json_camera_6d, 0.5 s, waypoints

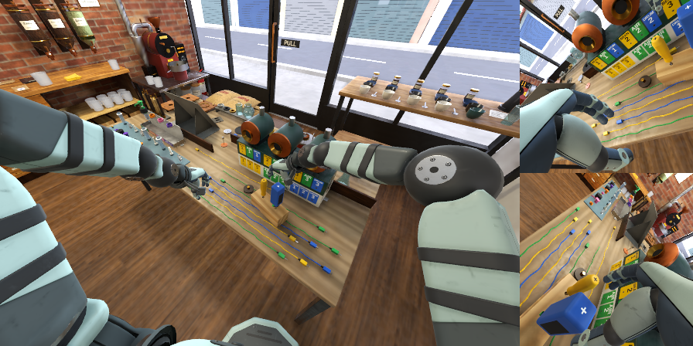R 73 29 679, 0 70 71, -66 -54 53, 75, tips 13 -4 104, 20 83 105, 5 83 105, -9 34 55. L -194 57 587, 0 71 70, -17 69 -70, 44, tips 12 -11 104, 20 -67 106, 5 -68 106, -8 -33 55. Base. Head 10 45. Camera 1563, 0 -71 -71
{"right": {"position": [0.073, 0.029, 0.679], "rotation": [-0.755, 0.465, -0.462, -0.656, -0.536, 0.532], "gripper": 0.075, "thumb": [0.013, -0.004, 0.104], "index": [0.020, 0.083, 0.105], "middle": [0.005, 0.083, 0.105], "ring": [-0.009, 0.034, 0.055]}, "left": {"position": [-0.194, 0.057, 0.587], "rotation": [0.985, 0.120, -0.120, -0.170, 0.695, -0.699], "gripper": 0.044, "thumb": [0.012, -0.011, 0.104], "index": [0.020, -0.067, 0.106], "middle": [0.005, -0.068, 0.106], "ring": [-0.008, -0.033, 0.055]}, "base": [0.000, 0.000, 0.000], "head": [0.176, 0.784]}

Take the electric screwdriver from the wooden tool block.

{"right": {"position": [0.073, 0.034, 0.686], "rotation": [-0.755, 0.465, -0.462, -0.655, -0.536, 0.532], "gripper": 0.063, "thumb": [0.013, 0.004, 0.104], "index": [0.020, 0.076, 0.105], "middle": [0.005, 0.077, 0.105], "ring": [-0.009, 0.034, 0.055]}, "left": {"position": [-0.194, 0.057, 0.587], "rotation": [0.985, 0.122, -0.119, -0.170, 0.695, -0.699], "gripper": 0.044, "thumb": [0.012, -0.011, 0.104], "index": [0.020, -0.067, 0.105], "middle": [0.005, -0.068, 0.106], "ring": [-0.008, -0.033, 0.055]}, "base": [0.000, 0.000, 0.000], "head": [0.176, 0.784]}
